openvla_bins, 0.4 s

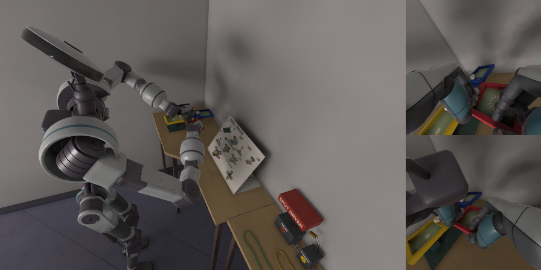R -93 -54 1555, -51 16 85, 76 -38 53, 1, tips 24 42 153, 26 70 155, 9 56 78. L -100 -126 1613, 18 58 79, -40 78 -48, 0, tips 29 -53 100, 27 -55 152, 8 -54 93. Base. Camera 1019, 3 -78 -62

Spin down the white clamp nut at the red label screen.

128 128 128 128 128 128 0 128 128 128 128 128 128 128 128 128 138 115 145 128 128 128 0 128 128 128 128 128 128 128 128 128 128 128 128
